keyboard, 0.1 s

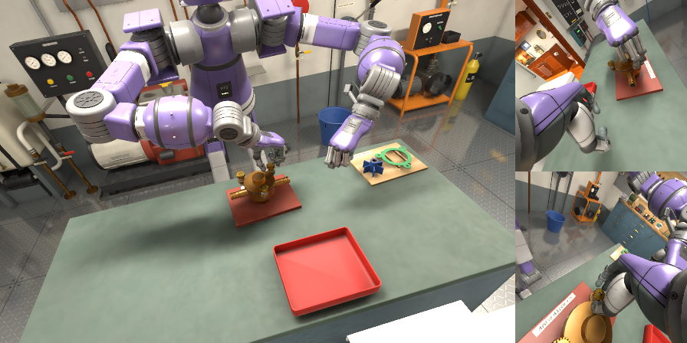R -22 493 586, 0 100 1, 85 0 53, 29, tips 15 25 124, 24 69 126, 6 69 125, -10 40 66. L 170 484 550, 0 100 0, 75 0 66, 16, tips 17 -25 106, 17 -68 107, 6 -44 75, -10 -40 66. Base. Camera 607, -8 66 75, 99 12 0

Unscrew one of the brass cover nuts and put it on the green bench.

-
